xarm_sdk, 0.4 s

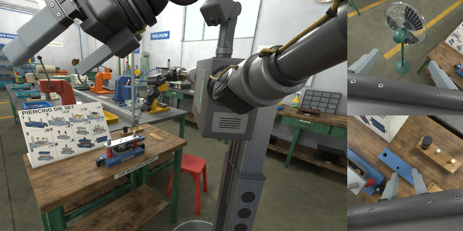R 477 -383 171, 48 6 -88, 12 -99 0, 30. L 408 449 531, 80 4 -60, -6 -99 -15, 110. Base. Camera 237 702 536, -1 -96 -29, -100 -1 6
right.set_servo_cartesian([477.1, -382.6, 171.5, -179.7, -28.8, 6.5])
right.set_gripper_position(231)
left.set_servo_cartesian([408.4, 449.0, 530.6, -165.9, -51.8, -14.8])
left.set_gripper_position(850)
base.move(0.0, 0.0, 0.0)

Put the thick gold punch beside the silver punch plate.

right.set_servo_cartesian([480.5, -484.1, 138.9, -179.9, -30.6, -14.2])
left.set_servo_cartesian([408.6, 449.0, 530.6, -165.9, -51.8, -14.8])
